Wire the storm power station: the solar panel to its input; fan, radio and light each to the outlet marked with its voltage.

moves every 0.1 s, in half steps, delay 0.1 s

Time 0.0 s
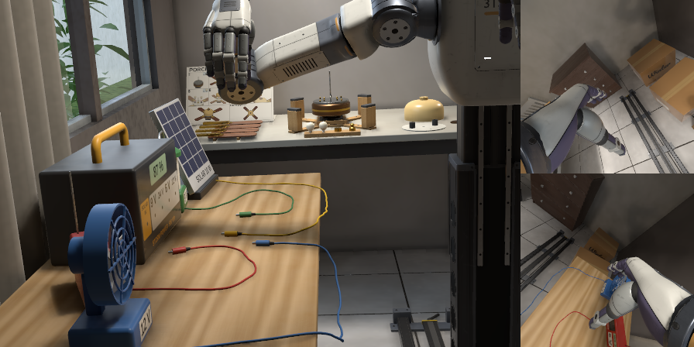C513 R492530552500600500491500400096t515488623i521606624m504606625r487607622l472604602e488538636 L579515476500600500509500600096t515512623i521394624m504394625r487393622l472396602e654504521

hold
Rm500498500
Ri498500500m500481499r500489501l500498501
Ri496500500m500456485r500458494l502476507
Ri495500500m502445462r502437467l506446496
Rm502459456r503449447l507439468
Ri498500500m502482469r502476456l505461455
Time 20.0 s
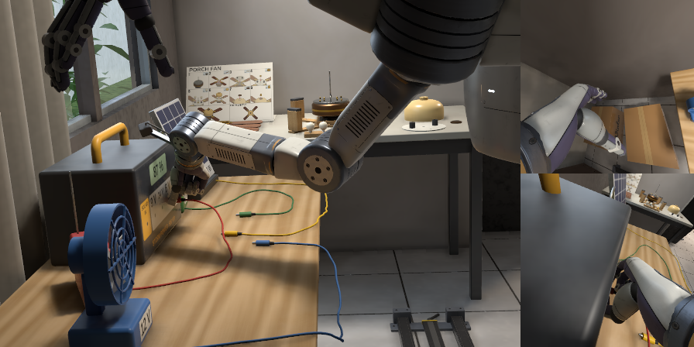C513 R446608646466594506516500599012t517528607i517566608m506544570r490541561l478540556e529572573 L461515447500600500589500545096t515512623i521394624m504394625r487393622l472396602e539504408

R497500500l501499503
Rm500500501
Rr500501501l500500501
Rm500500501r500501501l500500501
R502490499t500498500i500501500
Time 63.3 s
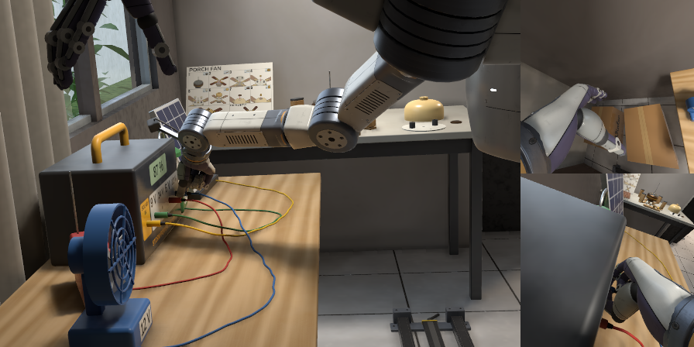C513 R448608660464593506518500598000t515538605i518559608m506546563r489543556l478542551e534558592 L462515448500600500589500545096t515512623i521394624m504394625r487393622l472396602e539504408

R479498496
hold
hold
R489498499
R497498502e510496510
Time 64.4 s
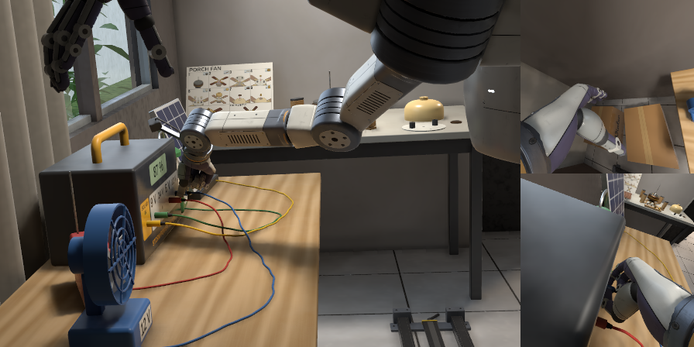C513 R448608660464593506516500599000t515538605i518559608m506546563r489543556l478542551e536558593 L461516447500600500589500545096t515512623i521394624m504394625r487393622l472396602e539504408

R501498502t504520486i505477485
Rt502507496i502491496
R500500500t500499500i500501500
Rt500497500i499504500
R499502498t500496499i499506499
Rt501492501i499507499m500499505r500500502l501498502
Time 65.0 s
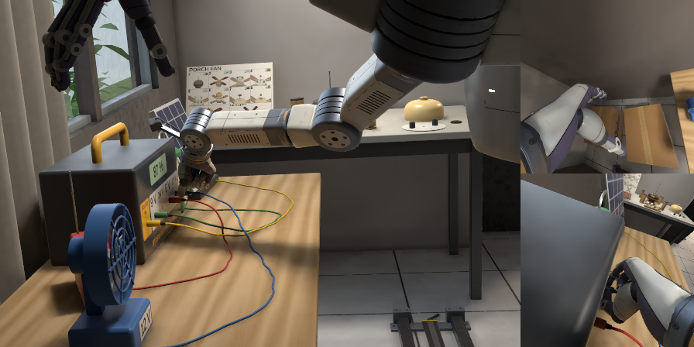C513 R448608660464593506517500599004t515534606i518562608m506546563r489543556l478542551e536557593 L461515447500600500589500545096t515512623i521394624m504394625r487393622l472396602e539504408

Ri500504499m500498507r500498506l500499503
R502496499t501493501i499504500m500498507r500499505l501498506
R506484498t499485502i498514502m500500506r500499502l500500504
R513470497m500500505r500500502l500500502
R534454494i499509501r500500502l500500502
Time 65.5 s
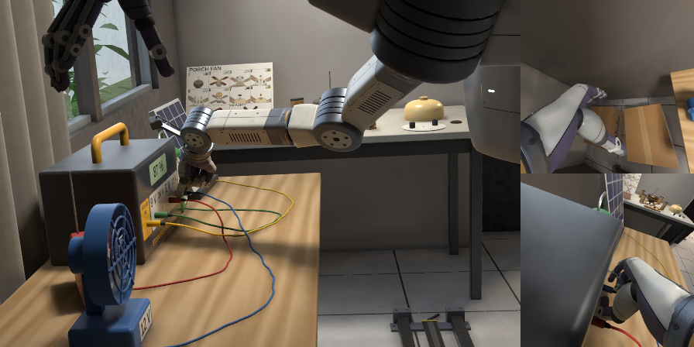C513 R449605659463593506517500599028t516517608i516577609m506544572r490541562l478540557e538558594 L461516447500600500589500545096t515512623i521394624m504394625r487393622l472396602e539504408

R554444492t500497500
R573440490r500500502
R583444487r500500502l501500501
R587448486
R586450487r500499501
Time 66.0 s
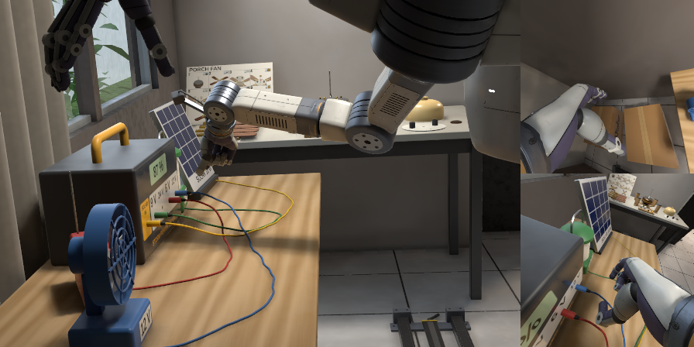C513 R467592657463593506516500599031t516515608i516579609m506543574r490541565l479540559e557562598 L461515447500600500589500545096t515512623i521394624m504394625r487393622l472396602e539504408

R580454489r500499501l500499501e571510501
R573458490e563506500
R560466489e549504498
R547474492
R529484495
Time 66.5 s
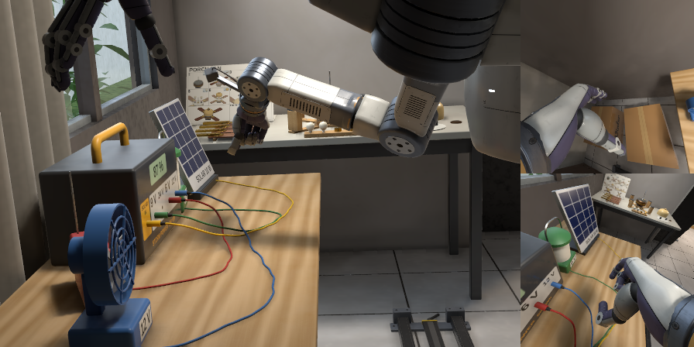C513 R483582655463593506516500599031t516515608i516579609m506543574r490540566l478539560e571564597 L461515447500600500589500545096t515512623i521394624m504394625r487393622l472396602e539504408

R516492498
hold
R503500500
hold
R500500500
hold
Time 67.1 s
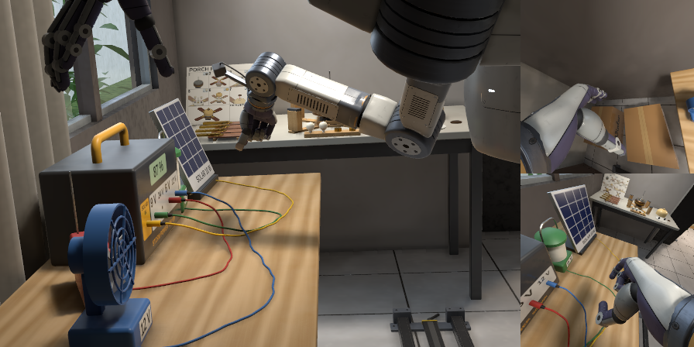C513 R486581655463593506516500599031t516515608i516579609m506543574r490540566l478539560e573564597 L461515447500600500589500545096t515512623i521394624m504394625r487393622l472396602e539504408

hold
hold
hold
hold
hold
